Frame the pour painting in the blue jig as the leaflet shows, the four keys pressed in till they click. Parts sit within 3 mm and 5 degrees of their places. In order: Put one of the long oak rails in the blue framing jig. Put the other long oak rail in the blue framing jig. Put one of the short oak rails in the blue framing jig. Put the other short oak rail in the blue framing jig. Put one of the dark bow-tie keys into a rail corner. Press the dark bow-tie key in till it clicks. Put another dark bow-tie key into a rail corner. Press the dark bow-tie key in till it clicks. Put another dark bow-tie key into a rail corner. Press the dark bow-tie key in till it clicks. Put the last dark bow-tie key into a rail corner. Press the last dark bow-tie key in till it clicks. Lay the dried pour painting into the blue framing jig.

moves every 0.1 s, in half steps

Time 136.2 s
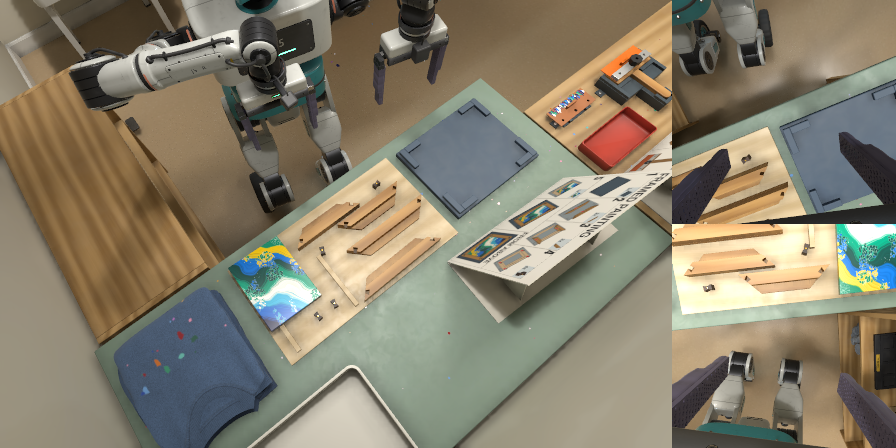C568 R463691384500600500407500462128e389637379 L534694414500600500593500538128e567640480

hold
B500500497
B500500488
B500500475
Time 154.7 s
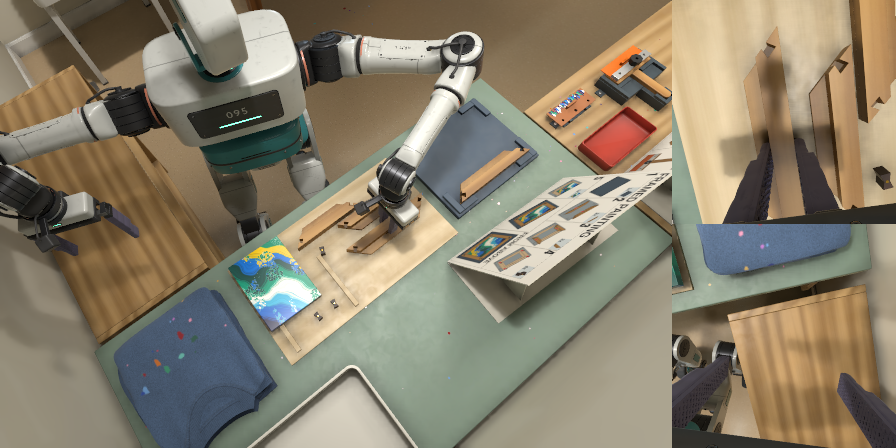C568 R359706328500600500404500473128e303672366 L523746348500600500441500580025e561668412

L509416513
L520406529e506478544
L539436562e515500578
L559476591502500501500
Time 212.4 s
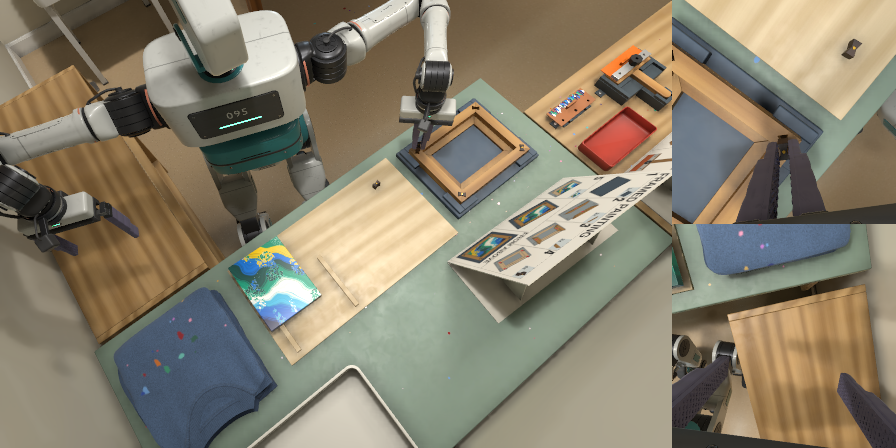C568 R359706328500600500404500473128e303673366 L547739403500600500401500514012e552682478

L500516500
L500510500
L500508500
L500506500500496500500
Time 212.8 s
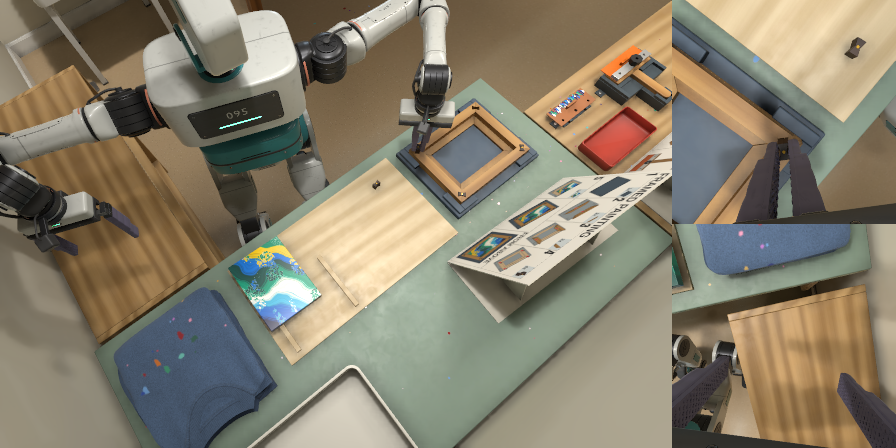C568 R359706328500600500404500473128e303673366 L547741403500600499401500513012e551681478

L500504500500494500500
L500504500500502500500
L500504500500512500500
L500502500500504500500
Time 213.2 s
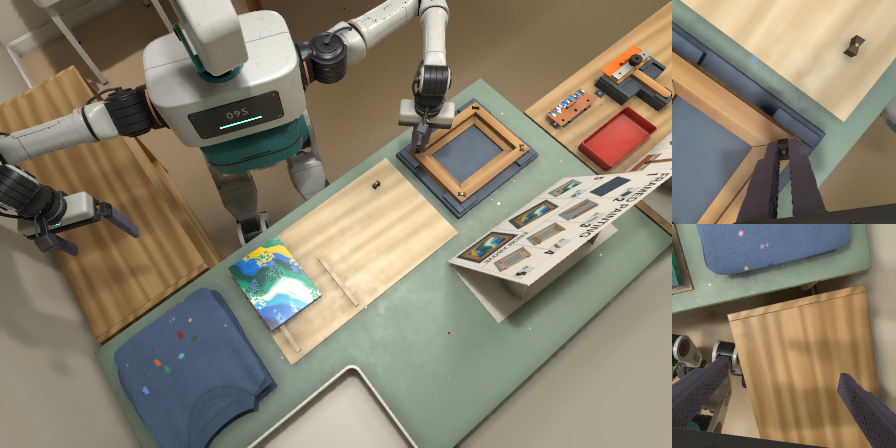C568 R359706328500600500404500473128e303673366 L547742403500600499401500516012e551681478

L500500500500490500500
L500500500500492500500
L500500500500502500500
hold
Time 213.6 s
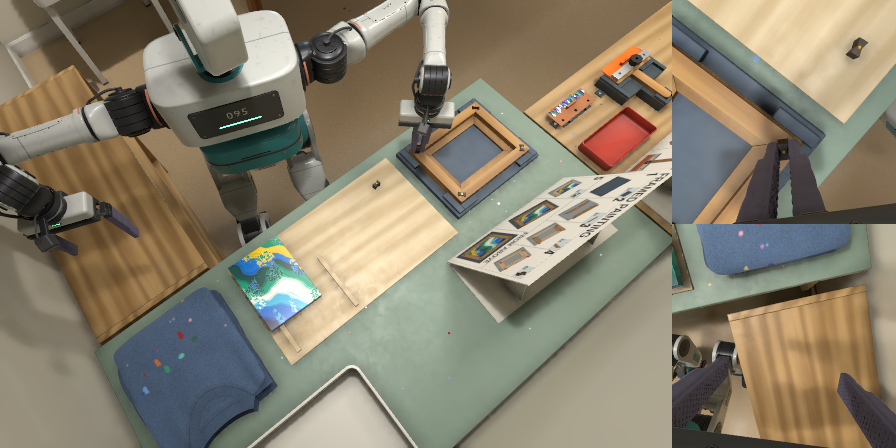C568 R359706328500600500404500473128e303673366 L547742403500600499401501513012e551681478

L500500500500502500500
hold
hold
L500506500
L500510500500500500510
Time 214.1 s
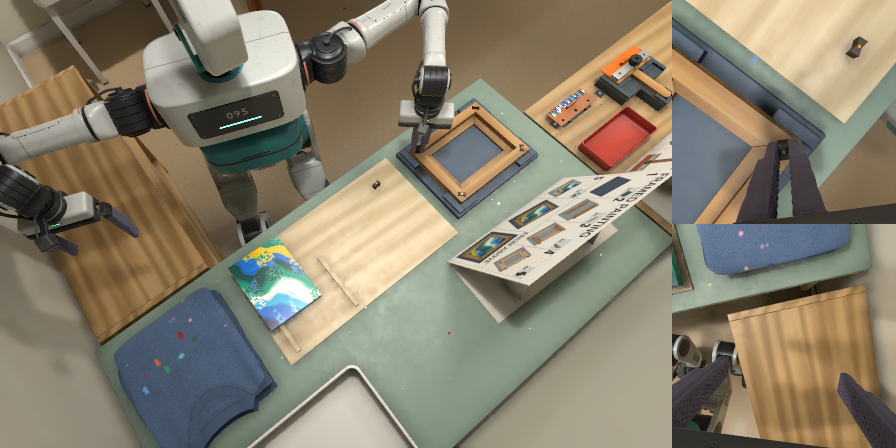C568 R359706328500600500404500473128e303673366 L547743403500600499401500514012e551681478

L500508500500500500506
hold
hold
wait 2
L500498500
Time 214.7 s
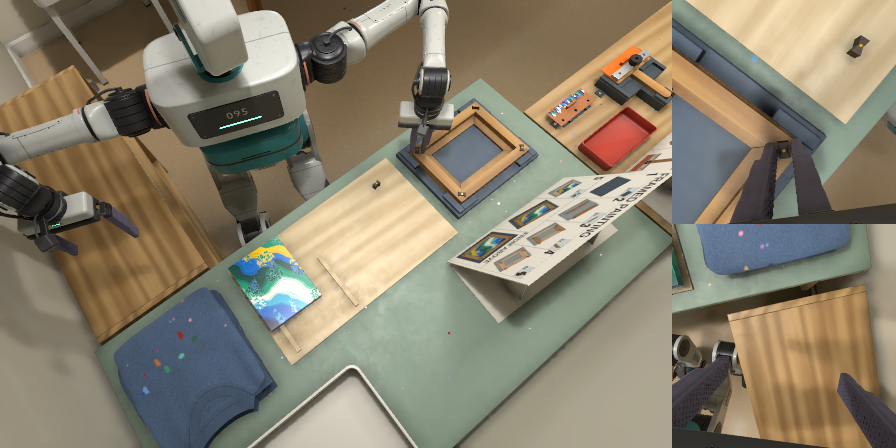C568 R359706328500600500404500473128e303673366 L547743403500600499401500514018e551681479

L500492500
L500488500502500501482
L500490500
hold
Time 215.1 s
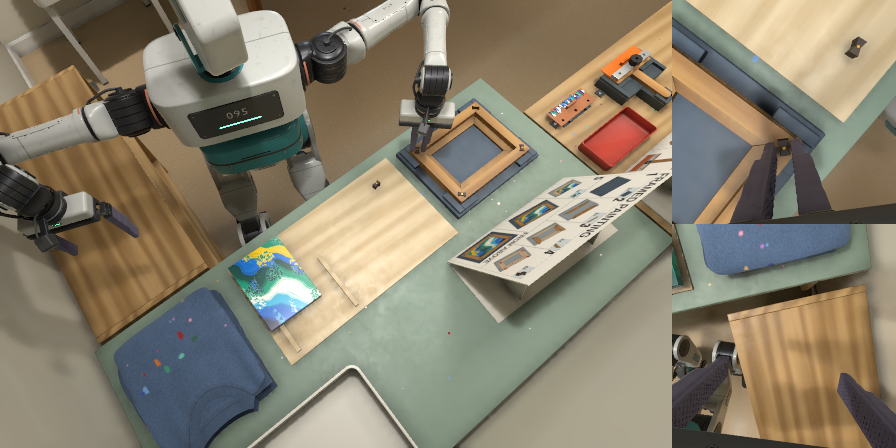C568 R359706328500600500404500473128e303673366 L547741403500600500401500514018e551681478

L500506500
L500516500
L500520500
L500518500
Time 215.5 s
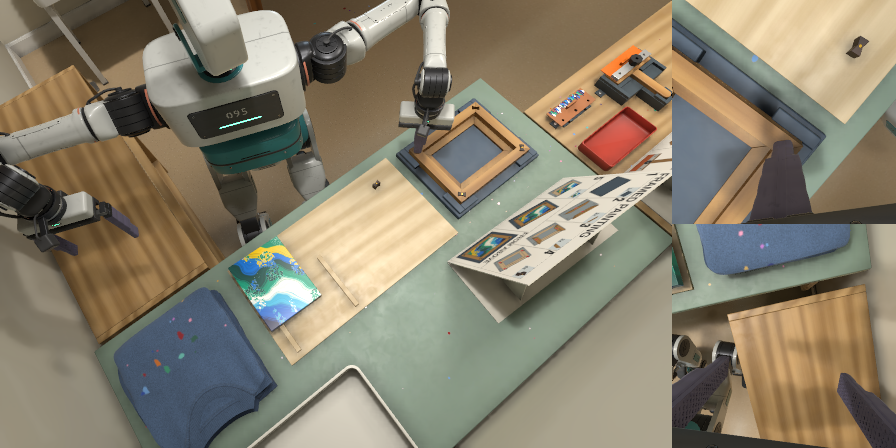C568 R359706328500600500404500473128e304673366 L547743403500600500401500513000e551680478

L500524500
L500528500
hold
hold
hold
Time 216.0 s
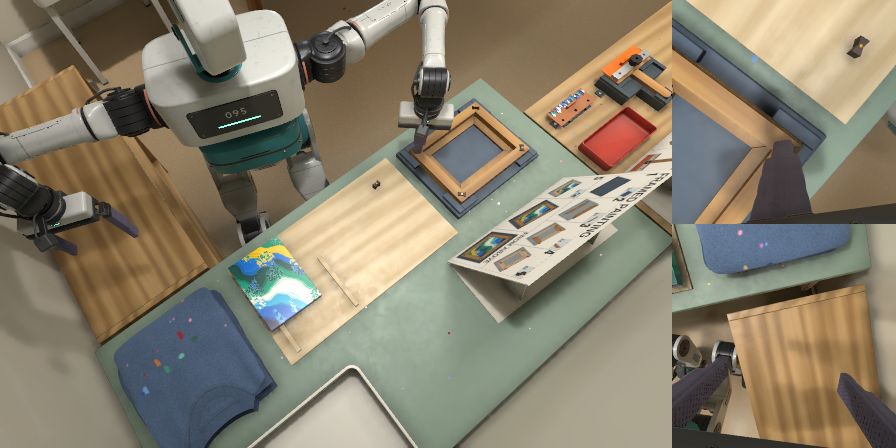C568 R359707329500600500404500473128e303673366 L547743403501600500401501513000e551680478

L500510500e502510501
L497488498502504501529
L476462482500516500500
L451446465500528500500
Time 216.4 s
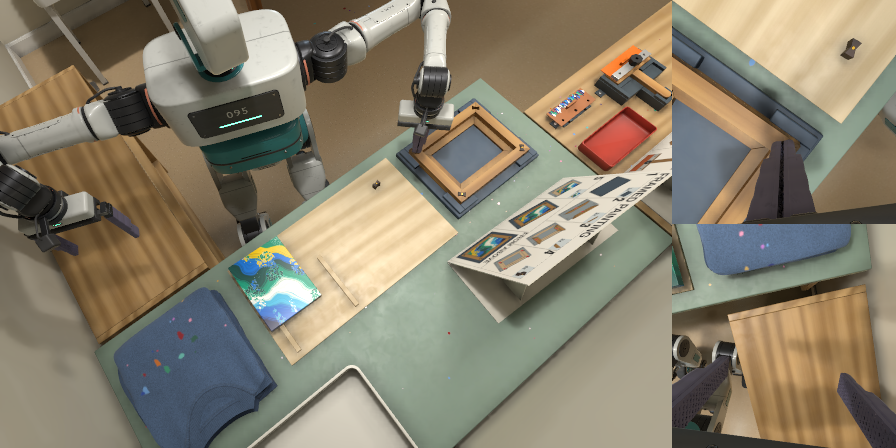C568 R359706328500600500404500473128e303673366 L545740401500600500402500519012e553682476

L433464449500542500500
L422488440500550500500
L415498435500554500500
L416502438501552503500
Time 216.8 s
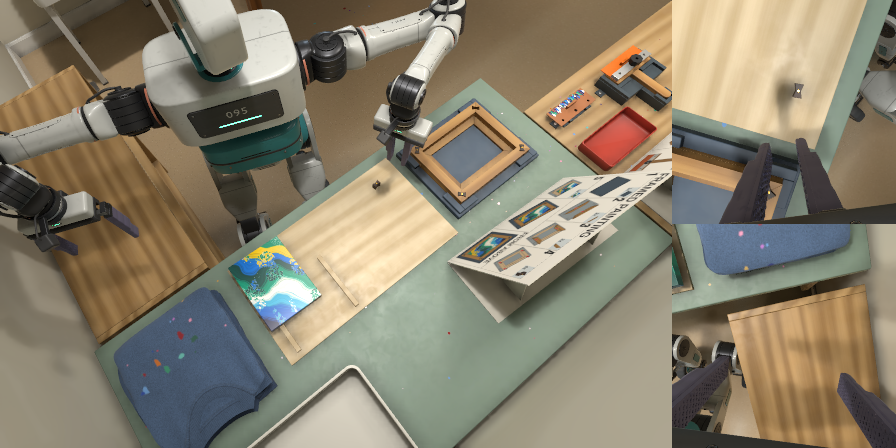C568 R359706328500600500404500473128e303672366 L529735389501600500414501552029e563682454

L432514450501542503500
L452526463499530502500
L474530481499516502500
L490528494499506502500
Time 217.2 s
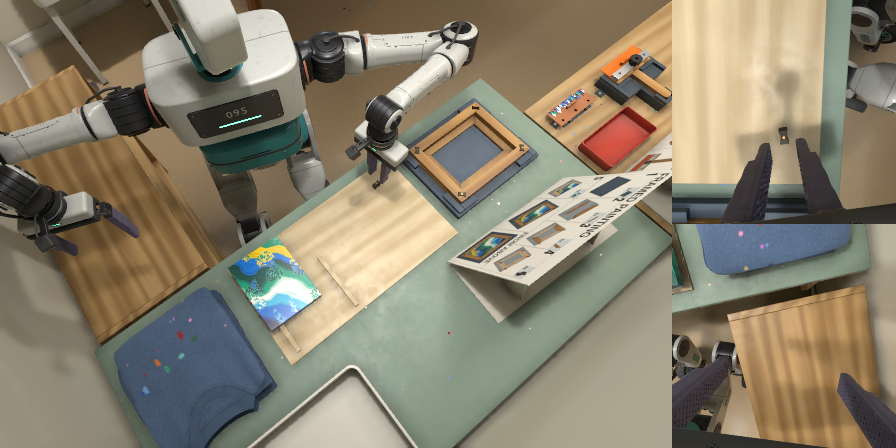C568 R359706328500600500404500473128e303672366 L518739381500600501429500571029e566683437

L498516499
L500506500
hold
L500500500
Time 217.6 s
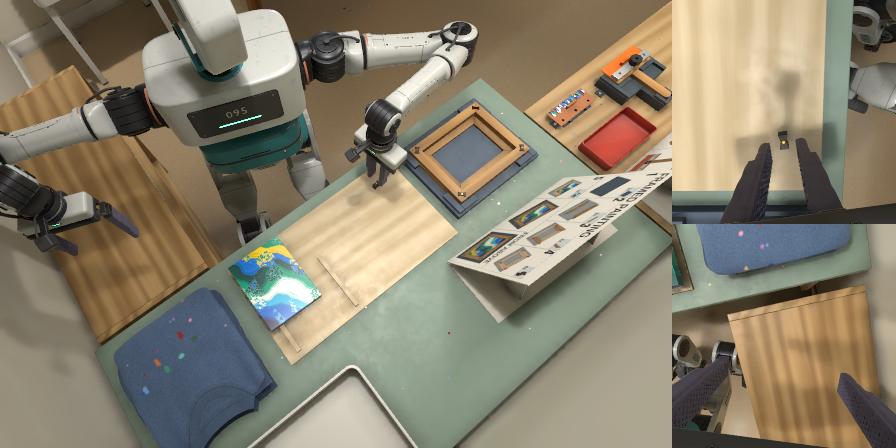C568 R359706328500600500404500473128e303672366 L517741381500600500430500571029e566684437

L500502500
L500518500
L500534500500502500500
L500536500
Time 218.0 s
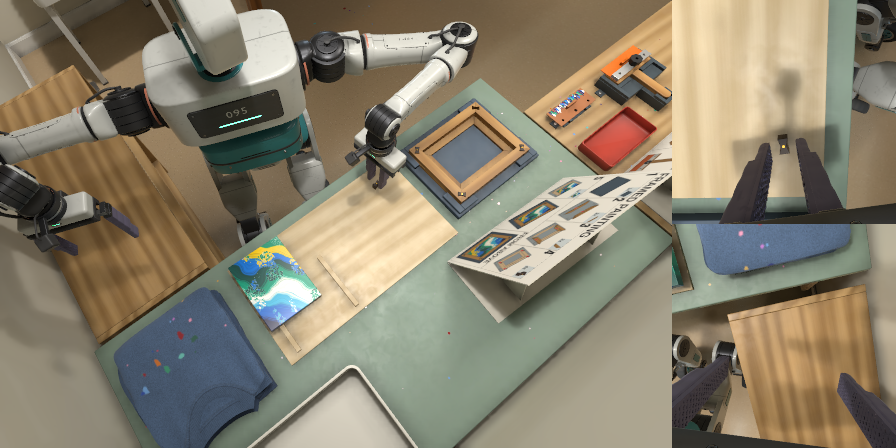C568 R359706328500600500404500473128e303672366 L517746380500600500430500572029e566684438

L500530500
L500520500
L500510500
hold
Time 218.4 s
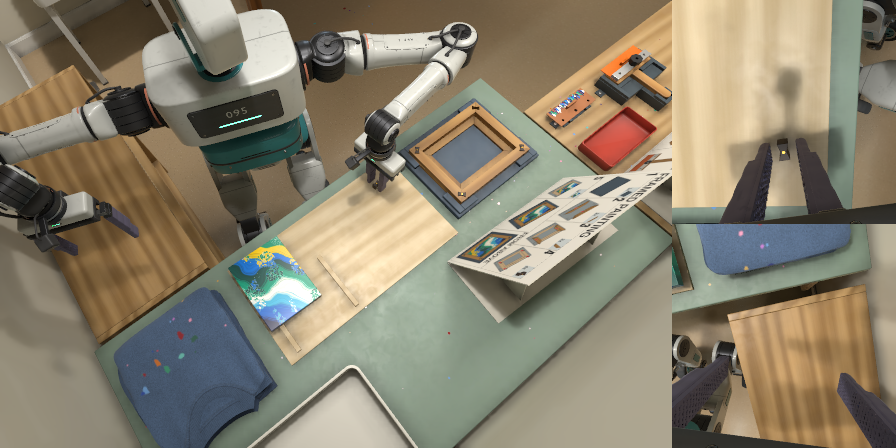C568 R359706328500600500404500473128e303672366 L517750381500600500430500572029e566685438

hold
L500500500500500500471
hold
hold
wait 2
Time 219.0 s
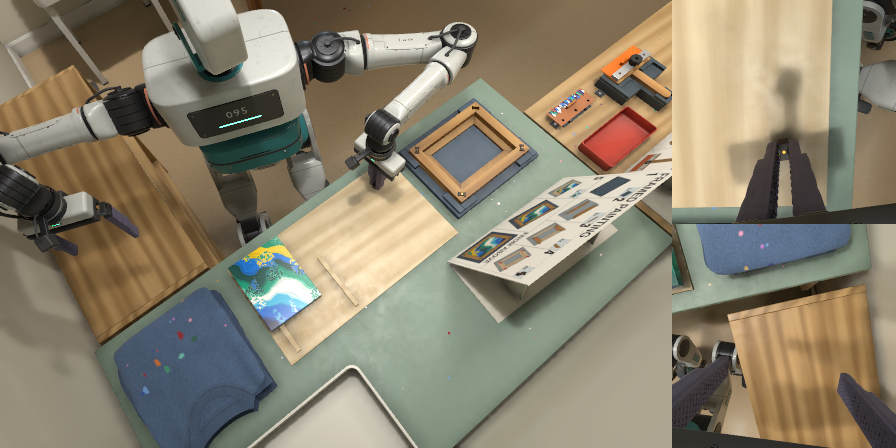C568 R359706328500600500404500473128e303672366 L517750381500600500430500572012e566685438

hold
hold
hold
L500476500
L502450501500502500500
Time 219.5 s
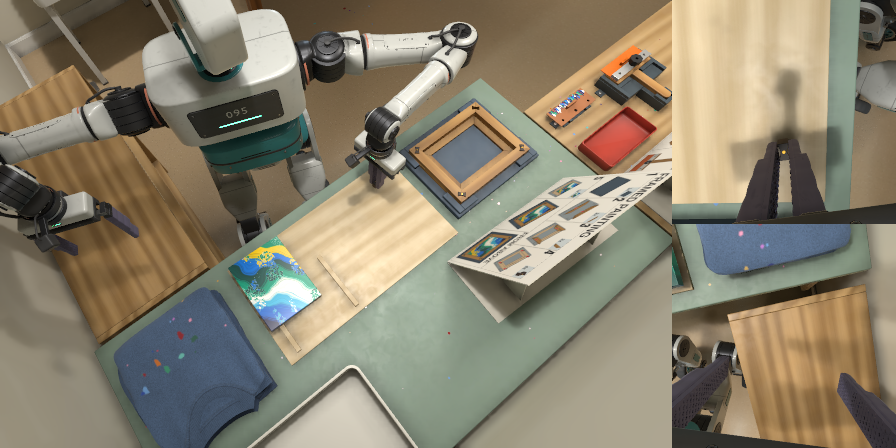C568 R359706328500600500404500473128e303672366 L517746380500600500430500572012e566685438

L514426508500506500500
L531416522500510500500
L559442542500518500500
L583478559503528499500
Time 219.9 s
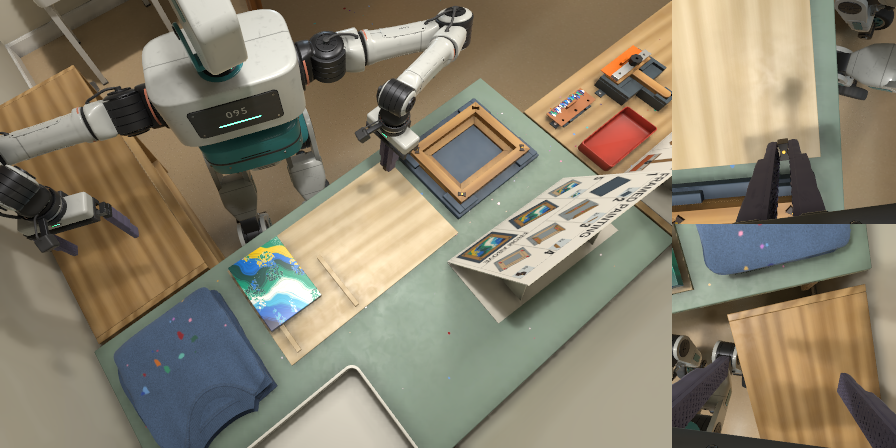C568 R359706328500600500404500473128e303672366 L527733387499600499439500579012e565682448

L596496569503532499500e464500626
L596500569501532498500e456508616
L597502568501532498500e452508600
L597502568501532498500
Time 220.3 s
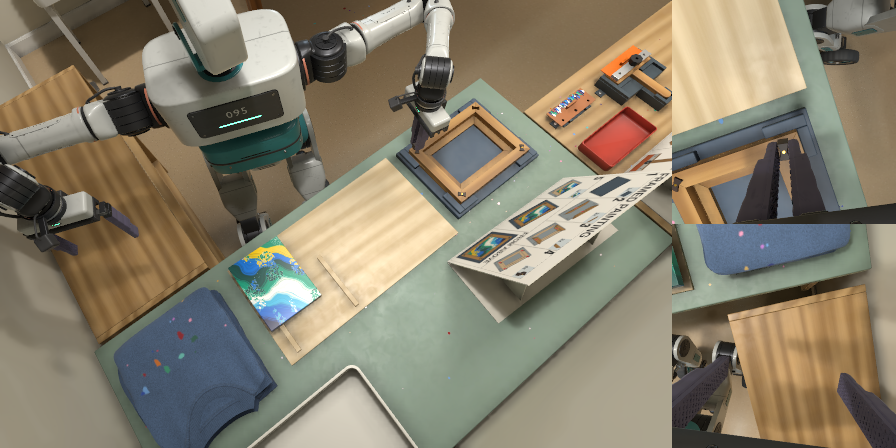C568 R359706328500600500404500473128e303672366 L548732402499600500460500592012e555682473

L596500569501532498500e450492573
L598500570501532498500e453478560
L599500569501532498500e460472546
L600500567501532498500
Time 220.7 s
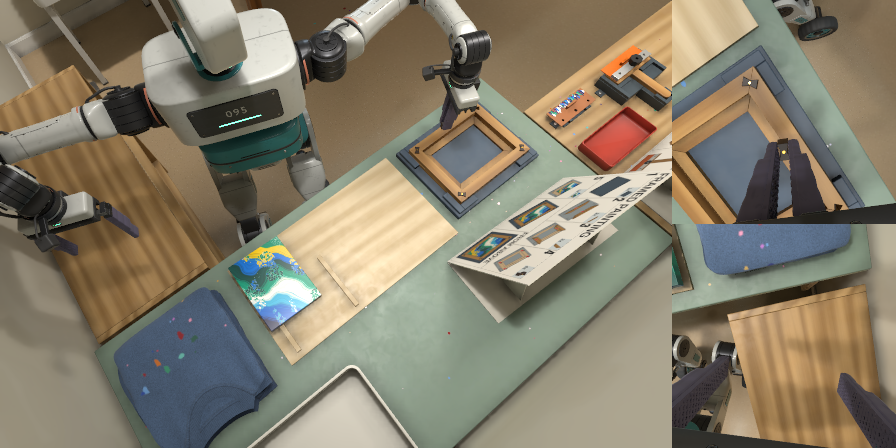C568 R359706328500600500404500473128e303672366 L569732417498600500483500599012e545679486

L597500568502534497500
L595500567500534496500
L592500564499530497500e494500506
L584502557501526498500e505504496
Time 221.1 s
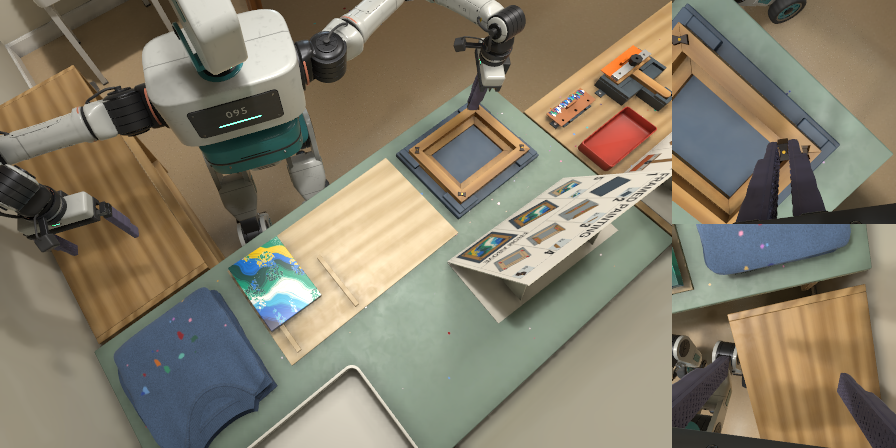C568 R359706328500600500404500473128e303673366 L589732432499600499507501600012e541678489

L562502541502520497500e506502494
L539500524502514497500e506500494
L519500512
L506500501
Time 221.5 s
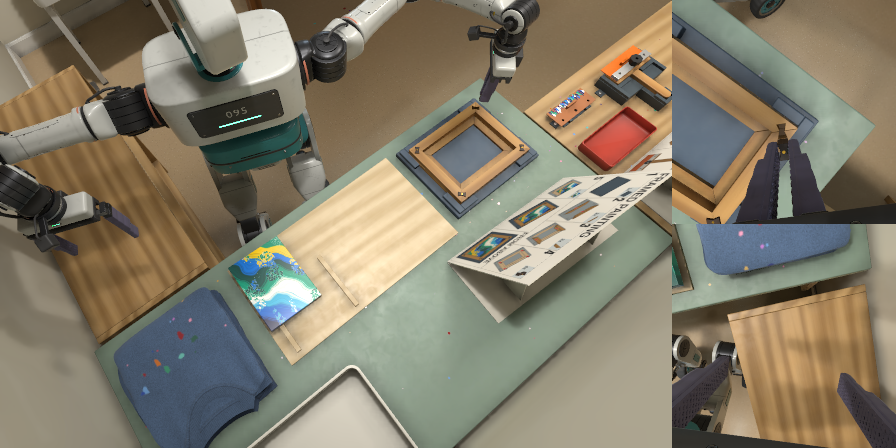C568 R359706328500600500404500473128e303672366 L596732437500600500515500599012e542678488

hold
hold
L493514500500502500500
L488530500
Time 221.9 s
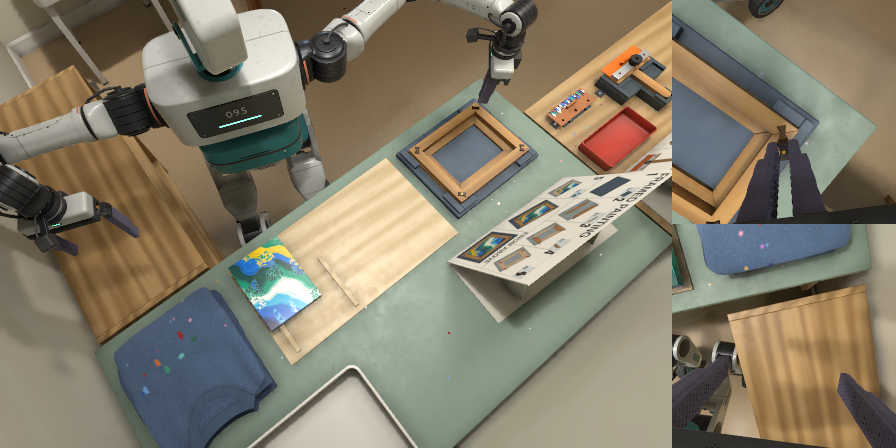C568 R359706328500600500404500473128e303672366 L595735437500600500516500599012e542678489

L487532501500502500500
L490528501499504502500
L494522501
L497516501500500500500
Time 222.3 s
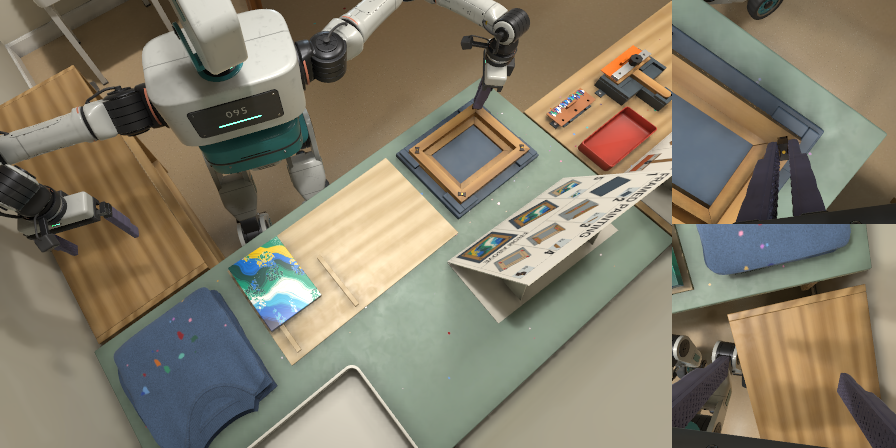C568 R359706328500600500404500473128e303672366 L593740437499600500518500598012e541679490

L500510500
L500508500
L500506500500496500500
L500504500500492500500
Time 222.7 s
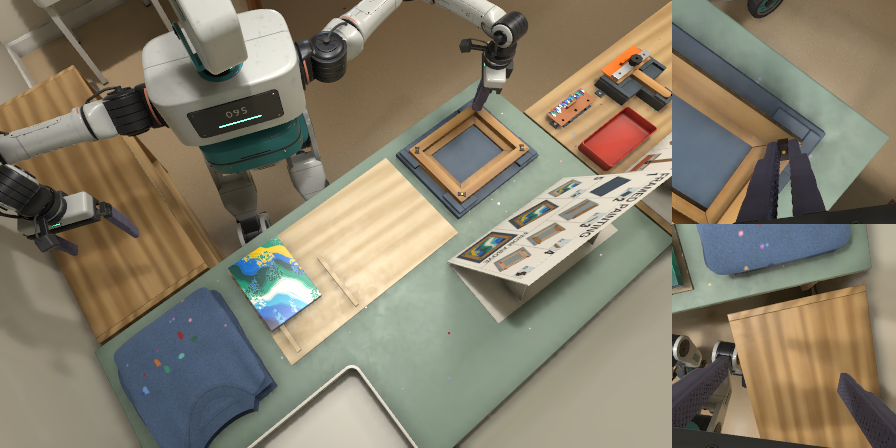C568 R359706328500600500404500473128e303672366 L593742437500600500515500599012e540679490

L500502500500502500500
L500502500500514500500
L500502500500504500500
L500502500500490500500
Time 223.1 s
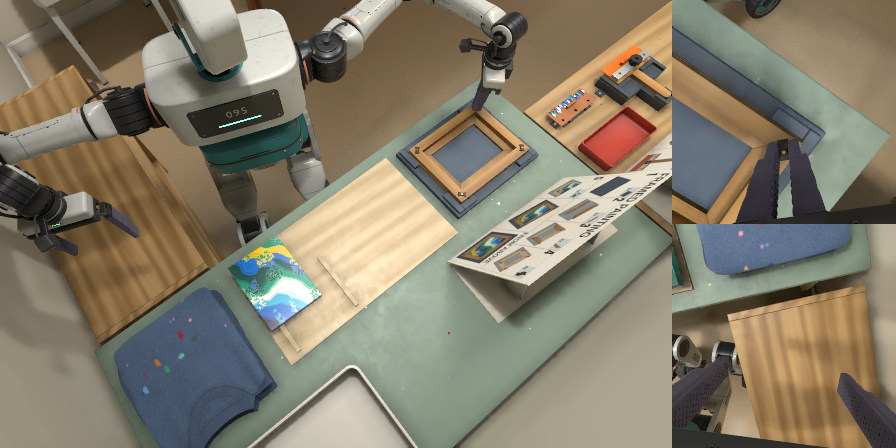C568 R359706328500600500404500473128e303672366 L593742437500600500517500599012e540679490

L500502500500494500500
L500500500500502500500e499508502
L500500500500504500500
hold
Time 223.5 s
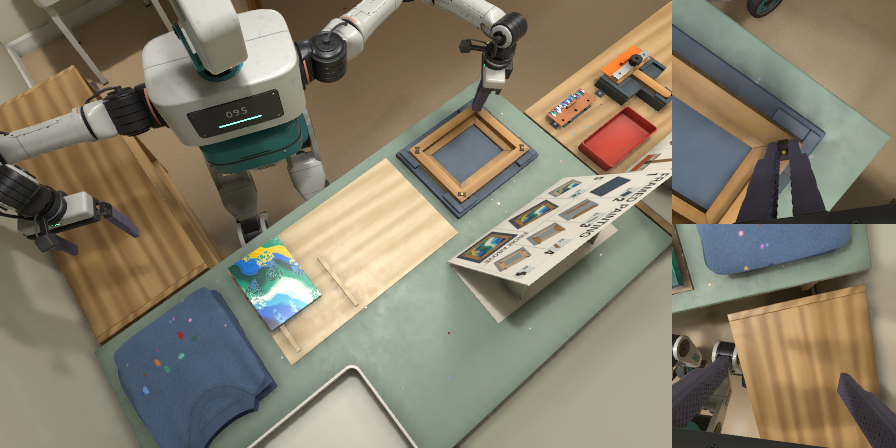C568 R359706328500600500404500473128e303672366 L593742437500600500517500599012e540680490

hold
L500504500
L500510500500500500510
L500508500500500500506
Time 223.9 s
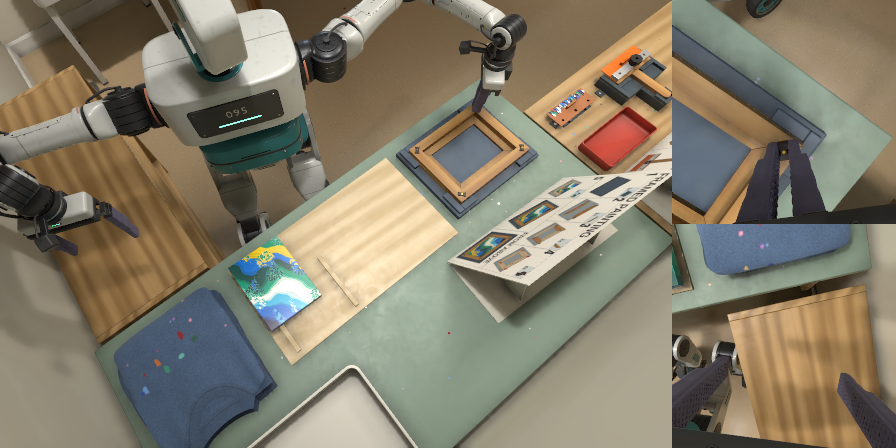C568 R359706328500600500404500473128e303672366 L593744437500600500517500599012e540680490

hold
hold
hold
hold
L500498500
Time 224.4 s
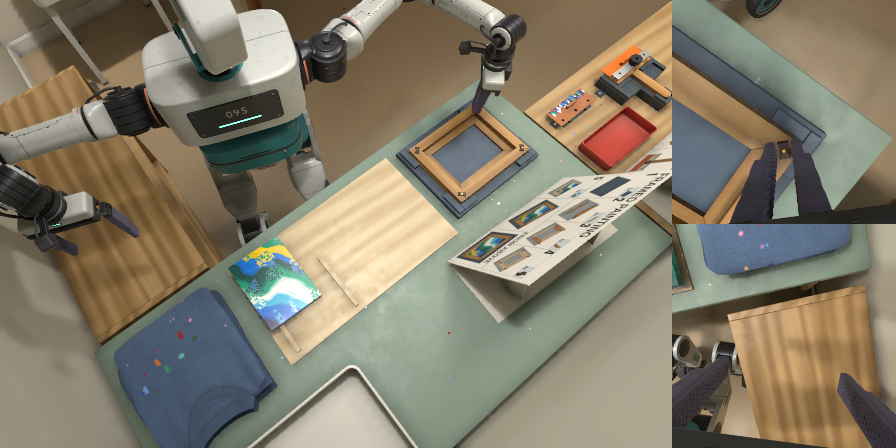C568 R359706328500600500404500473128e303672366 L593744437500600500517500599018e540680490

L500492500
L500486500500500500482
L500488500
hold
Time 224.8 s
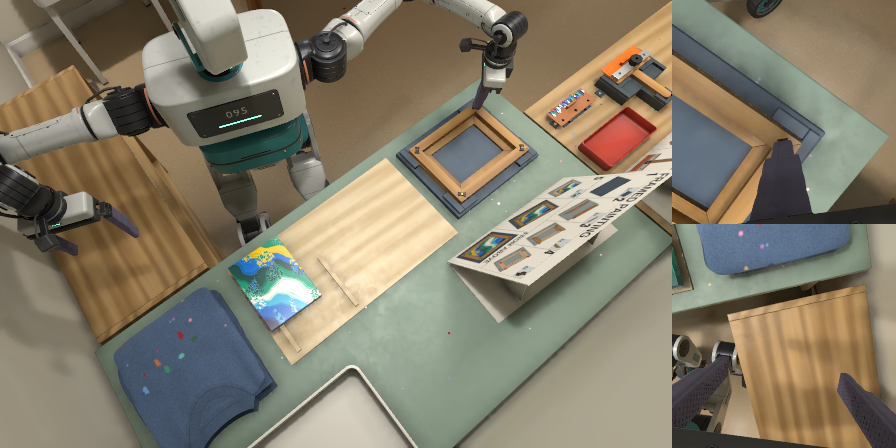C568 R359706328500600500404500473128e303672366 L593741437500600500517500599000e540679490

L500506500
L500514500
L500518500
L500518500
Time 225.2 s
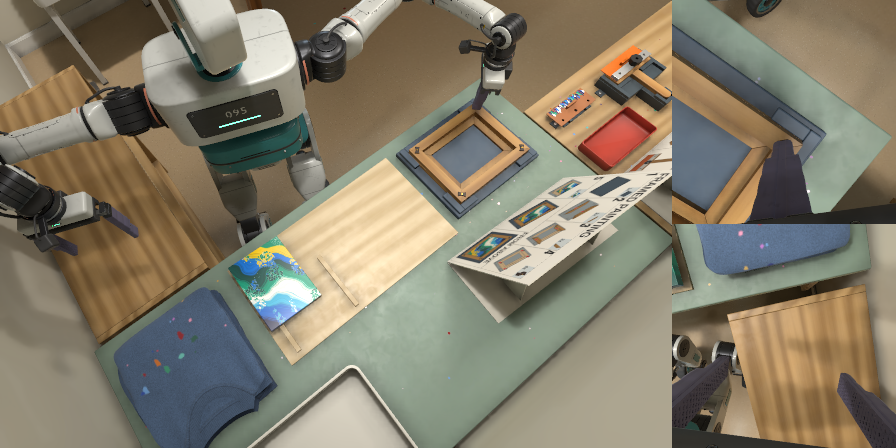C568 R359706328500600500404500473128e303672366 L593743437500600500517500599000e540679490

L499526502
L499530502
hold
hold
hold
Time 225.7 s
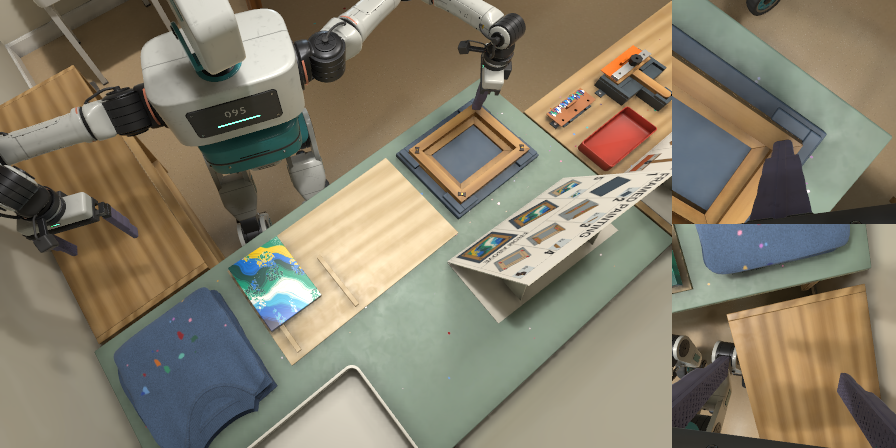C568 R359707328500600500404500473128e303672366 L593743437501600500517500599000e540679490

R527504503500496500460 L498502499
R551512506500492500460 L491476492501496503500e505504496
R576522507499490502460 L468460461500482500500
R595532510500486500500 L439458429500468500500
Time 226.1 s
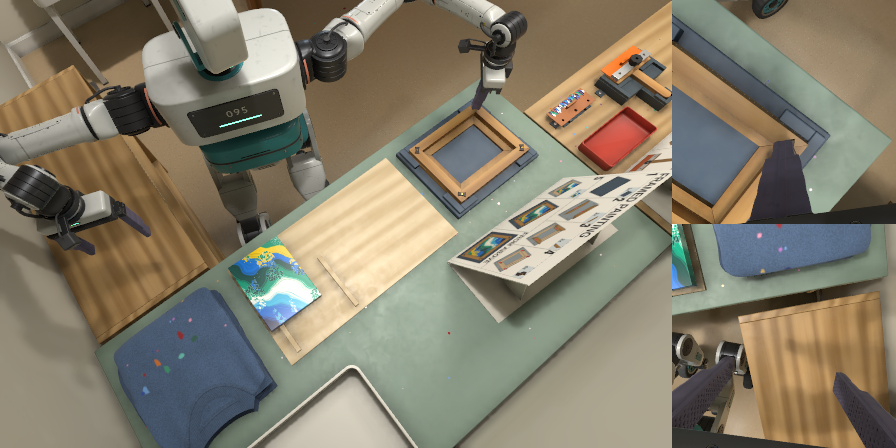C568 R369709330499600500405499468107e306669361 L590738433500600500511500599000e541679490

R607536510501484498460e549460444 L423478412500460500500
R610536512501484498460e560458441 L420494405500458500500
R609534514499484497460e570464437 L418500404499456502500
R610536512499484497460e578468436 L417500403499454502500
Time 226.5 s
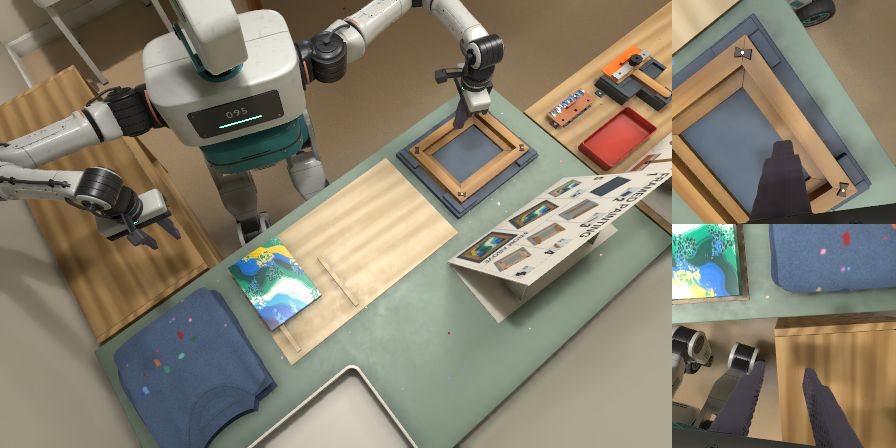C568 R392717332499600500410499457038e320660347 L573736413501600500480500598000e547679483

R610536512499484497462e589472437 L415500402499454502500
R610536512499484497500e595480442 L416500400499456502500
R610536512499484497500e601486448 L418500401499456502500
R604536511499484497500e600494457 L417500403499456502500
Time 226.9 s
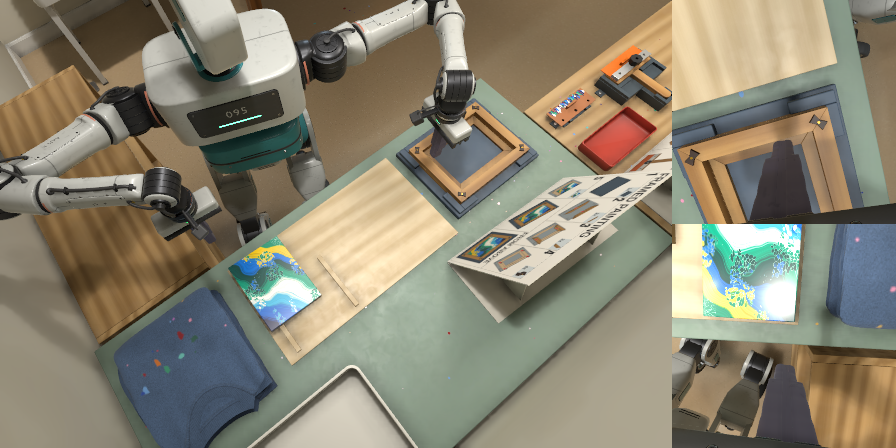C568 R416725335499600500416499446000e342655334 L555736392501600501448500585000e559680465

R583542507499486497500e579506467 L416502405499456502500
R556548504499492497500e554514477 L417500403497456501500
R529544502499496497500 L417500403497454501500
R512534500 L417500403497454501500
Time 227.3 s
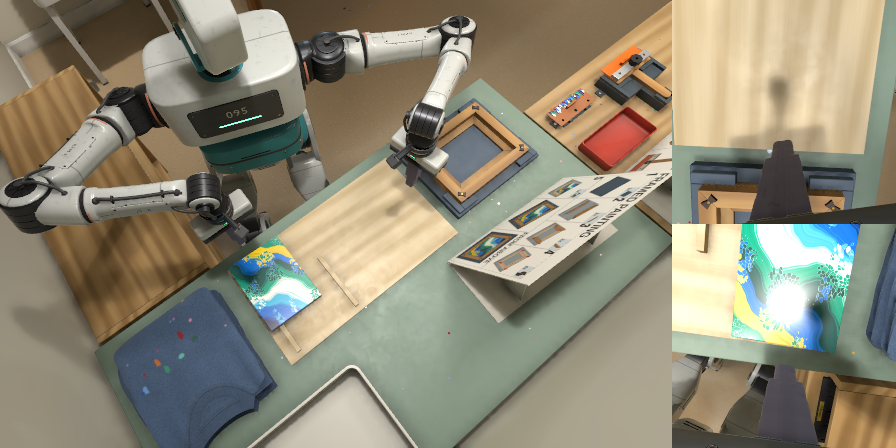C568 R429735337499600500420499441000e356657329 L537736371500600501423500564000e566684438

R503518499 L417500403499456502500
L418500404499456502500
L418500404497454501500
L418500404498454499500e458496379
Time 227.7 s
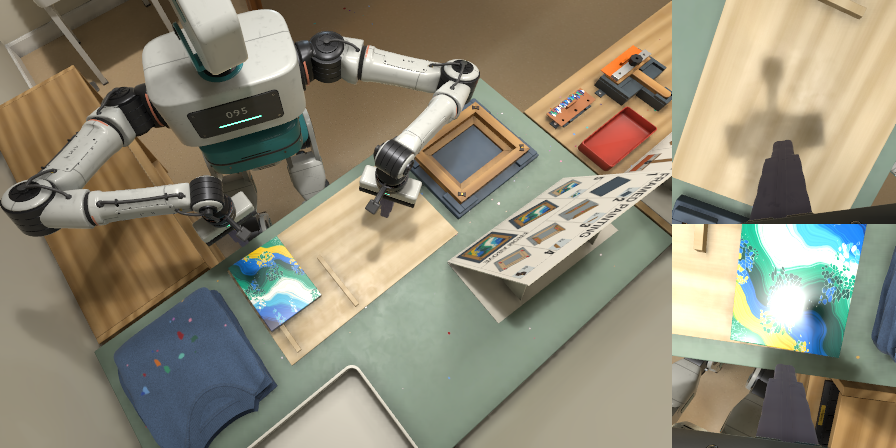C568 R429737337500600500420500440000e356658328 L518736350500600501406500534000e562686408

L417500403498456499500
L418500401497456501500
L418500404497456501500e434478405
Re500496500 L419500402497456501500e427472412
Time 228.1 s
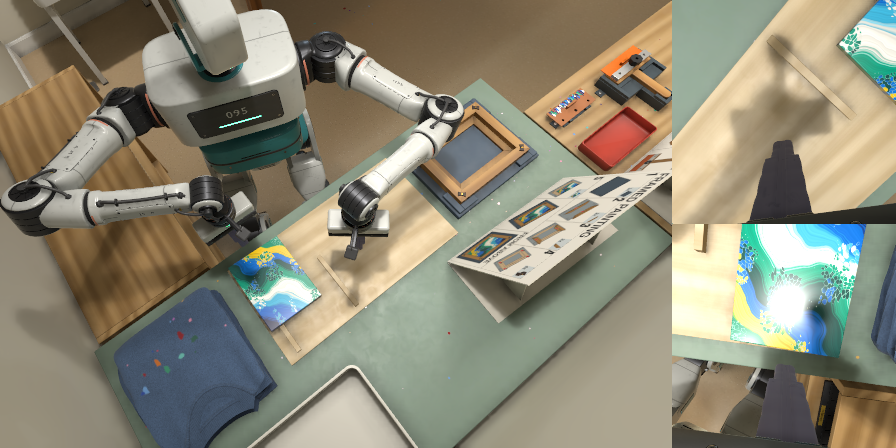C568 R429737337500600500420499440000e356658328 L500736329500600502400500501000e548684383

L419500402496454500500
L419500402496454500500
L420498401497456501500
L421500404497456501500
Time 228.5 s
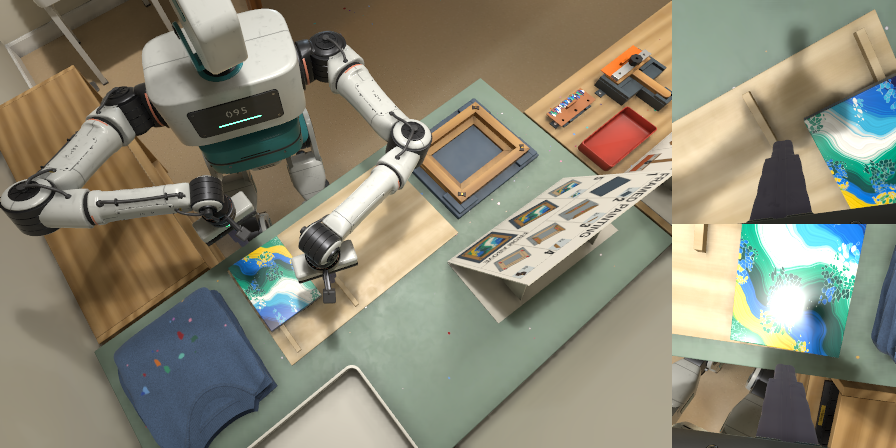C568 R429737337500600500420499440000e356657328 L482735307500600501405500468000e527680366

L427500409496458500500
L434500416496464500500
L450504436497472501500
L470508458498482499500
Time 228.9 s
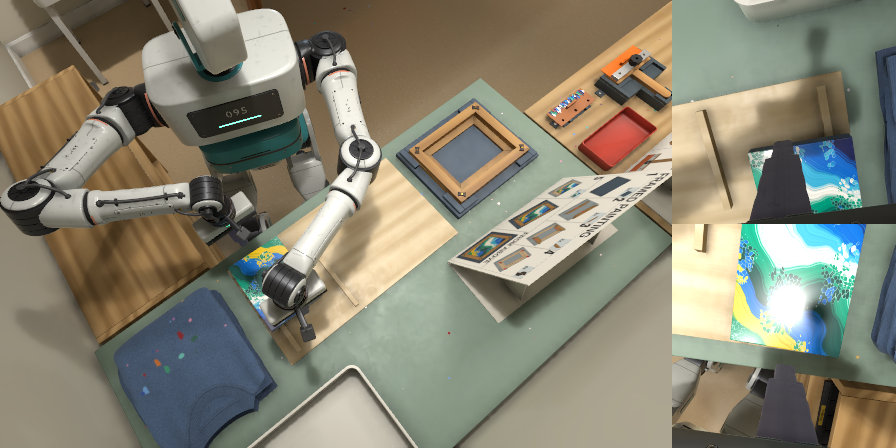C568 R429737337500600500420500440000e356657328 L467736291500600501417500444000e501678356

L489506476
L499502490496498500500
hold
hold
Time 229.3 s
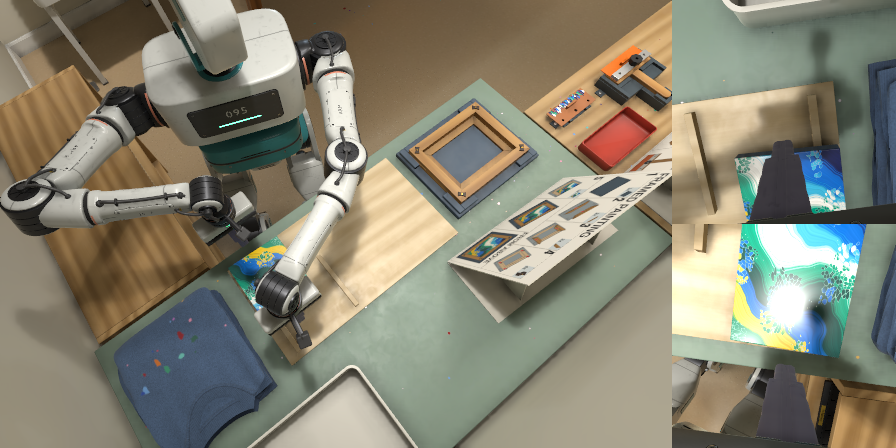C568 R429737337500600500420500440000e356658328 L466737288500600500420500440000e497678356

hold
hold
R503518502497500505500 L502516501496500507500
R505534503491502511500 L501532503493500512500
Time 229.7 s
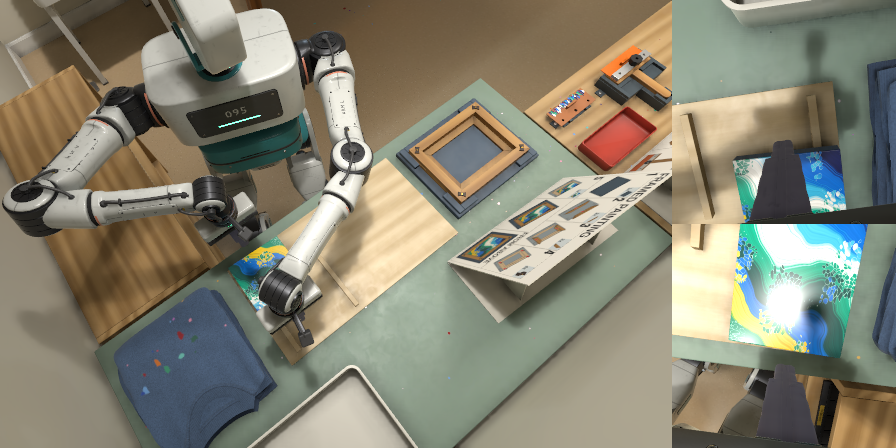C568 R429740337497600498420496441000e357658328 L466739288497600498420496441000e500679356

R506534501491502511500 L503536502493500512500
R504530500492500509500 L501530503492502509500
R501530498 L496528502
R500530496499500502500 L496528502
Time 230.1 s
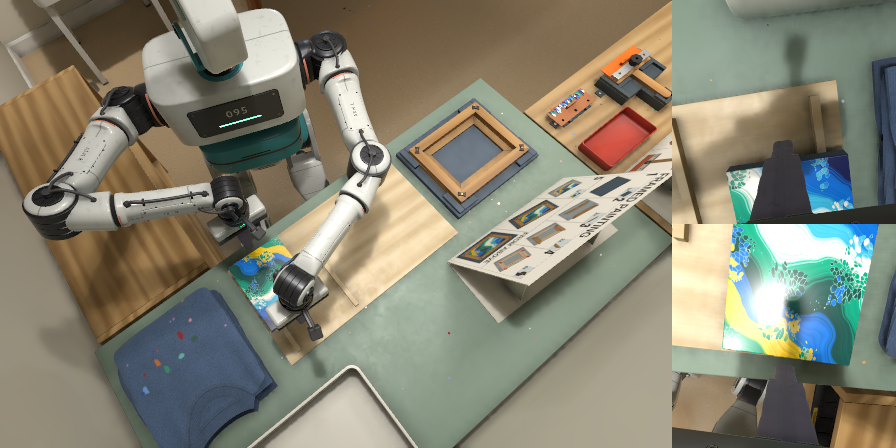C568 R430746337491599493420489441000e365659326 L466746289492599493420489442000e509685358

R500524496 L494526501
R502516497 L496518502
R505508492 L495508508
R508502486 L492502514
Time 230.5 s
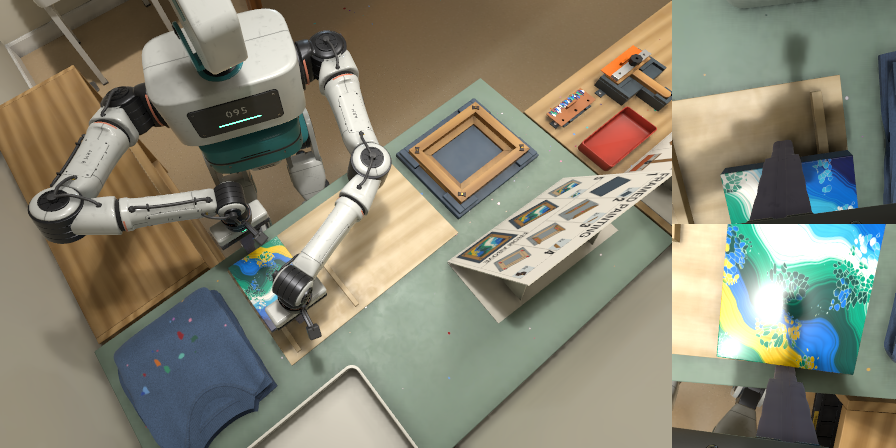C568 R431750335491599494420489441000e366661325 L464749290492599493420489442000e509687358

R510500485 L489500514
R512500484 L488502516
R512498484 L486502515
hold
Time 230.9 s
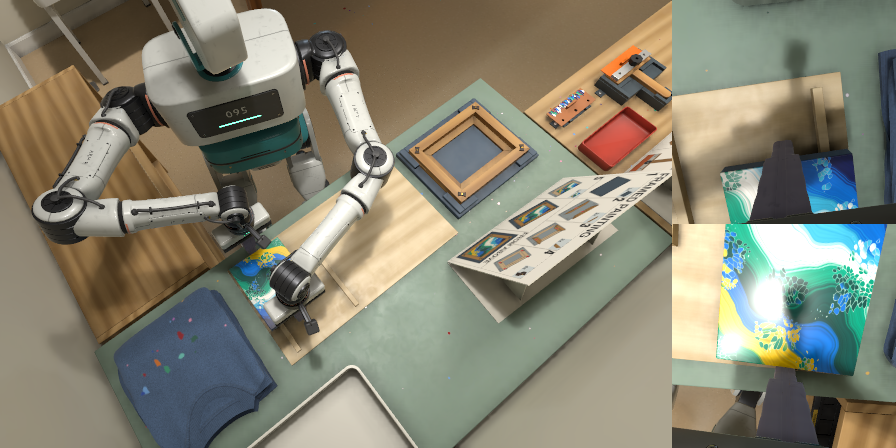C568 R432750334490599495420489441000e367662325 L464749291493599492420489441000e511687359

L488502511
hold
R505496492 L490498508
R505478492499500494500 L491480506506502501500
